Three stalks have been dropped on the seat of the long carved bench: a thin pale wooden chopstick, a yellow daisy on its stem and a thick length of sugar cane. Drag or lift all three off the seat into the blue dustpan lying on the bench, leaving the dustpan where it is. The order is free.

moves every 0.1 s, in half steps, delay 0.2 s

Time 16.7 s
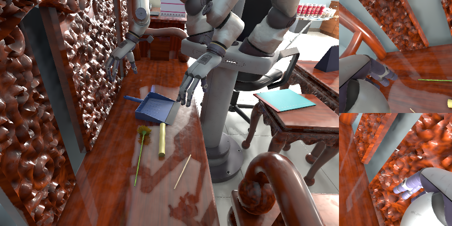C535 R451597464501600500426501433106t516488636i528615637m506616638r482616634 L525588405500600499574500568105t517512636i528385637m505384638r482384634

hold
R506506496500502500500t500506501i499494501m500494500r501494500 L505506496
R515518488500504500500t500511501i499489501m500488500r501488500 L513514491
R532534476500508500500t500512501i499488500m500488500r501488500 L527528482
R547550466500512500500t500512500i499490500m500488500r501489500 L538542474
R558562458500518500500t500511500i499490500m500488500r501489500 L547554466
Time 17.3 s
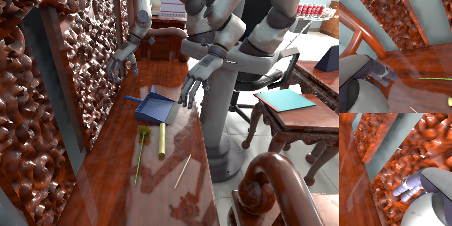C535 R454600462501600500425501434094t517496637i528606639m505607638r483607634 L527590403500600499574500567105t517512636i528385637m505384638r482384634

R559566454500524500500t500511500i499489500m500488500r501489500 L553558462
R565570452500526500500t500511500i499490500m500488500r501489500 L554558460
R565570452499528502500t500510500i499490500m500495500r500495500 L549554466
R566570451500530500500t500502500i500496500m500495500r500495500 L540544471
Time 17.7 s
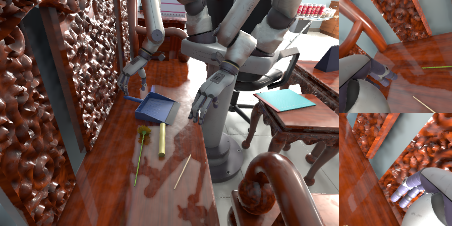C535 R466613453501600500416501446066t517510637i526593638m506592638r484593634 L537601396500600500574500567105t517512636i528385637m505384638r482384634

R565568452500530500500t500502500i500496500m500497500r500496500 L529530479
R564568454500530500500t500502499i500497499m500498499 L514518489
R565570452500528500500t501514498i499491499m500496499 L506508496
R563572451500526500500t500501500i500499500m500499500
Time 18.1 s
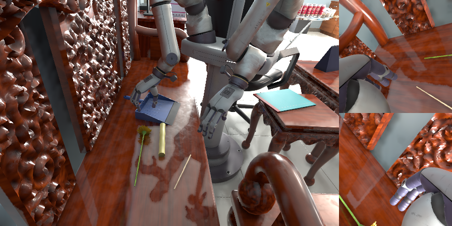C535 R480628443500600500406500466053t517516637i526585638m505586638r485587634 L545610390500600500574500567105t517512636i528385637m505384638r482384634

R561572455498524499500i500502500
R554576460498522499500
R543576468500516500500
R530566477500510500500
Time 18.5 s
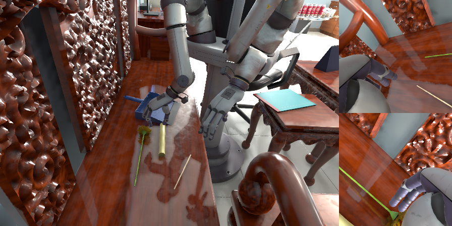C535 R493644433500600500401500486048t517519637i525583638m506584638r485586634 L545610390500600499574501567105t517512636i528385637m505384638r482384634

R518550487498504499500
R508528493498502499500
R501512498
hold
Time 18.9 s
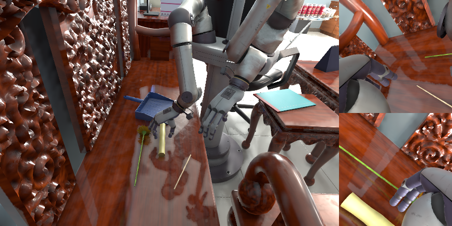C535 R499657428500600501400500493050t516518637i525584638m505584638r485586634 L545610390500600499574501567105t517512636i528385637m505384638r482384634

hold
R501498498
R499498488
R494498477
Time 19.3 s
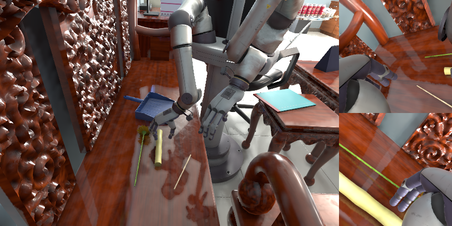C535 R499658428500600500400500493050t516518637i525584638m505584638r485586634 L545610390500600499574501567105t517512636i528385637m505384638r482384634

R491500464
R489500456500498500500
R491500461
R492500471
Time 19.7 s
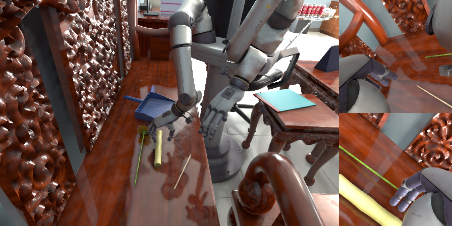C535 R498658422500600500400500493050t516518637i525584638m506584638r485586634 L545610390500600499574501567105t517512636i528385637m505384638r482384634

R497500485
hold
hold
R499502497
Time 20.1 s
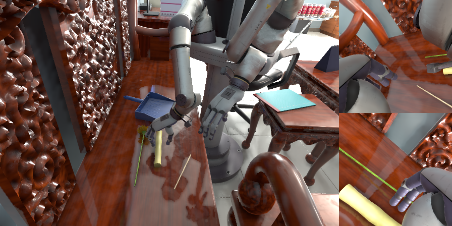C535 R496658417500600500400500492050t516518637i525584638m505584638r485586634 L545610390500600499574501567105t517512636i528385637m505384638r482384634

R497506496
R496510495
R495510497
R495510497
R496508495500498500500
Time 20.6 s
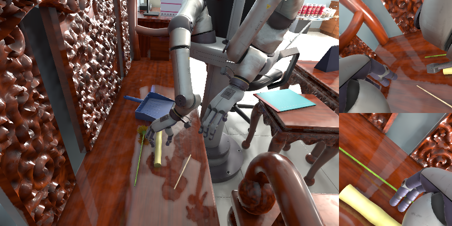C535 R496659417500600500400500492050t516518637i525584638m506584638r485586634 L545610390500600499574501567105t517512636i528385637m506384638r482384634

R497510496
R496510498
R498512499
R498512499
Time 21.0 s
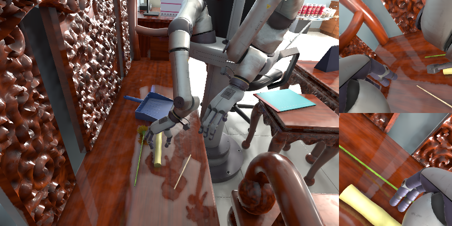C535 R495661416500600501400500491050t516518637i525584638m505584638r485586634 L545610390500600499574501567105t517512636i528385637m506384638r482384634

R500510500
R500510500
R500512500498498499500
R500512500
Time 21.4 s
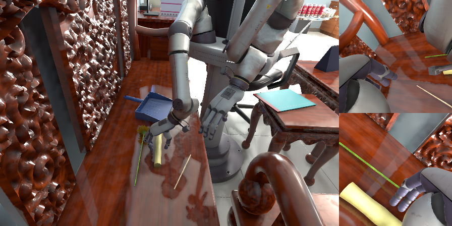C535 R494663416500600501400500491050t516518637i525584638m506584638r485586634 L545610390500600499574501567105t517512636i528385637m505384638r482384634

R500510500500500500500
R500510500
R500512500
R500512500
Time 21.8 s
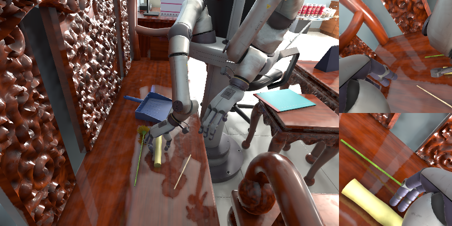C535 R494666416500600500400500490050t516518637i525584638m506584638r485586634 L545610390500600499574501567105t517512636i528385637m506384638r482384634

R500512500
R500500500
Rt501501500
Rm500501500
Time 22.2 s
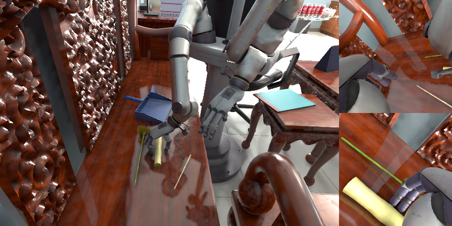C535 R494667415500600500400500491050t515517637i525584638m506584638r485586634 L545610390500600499574501567105t517512636i528385637m505384638r482384634

hold
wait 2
Rt500504500i500497500m500496500r500496500
Rt500505500i500496500m500495500r500495500
R500498500t500505500i500496500r500494500
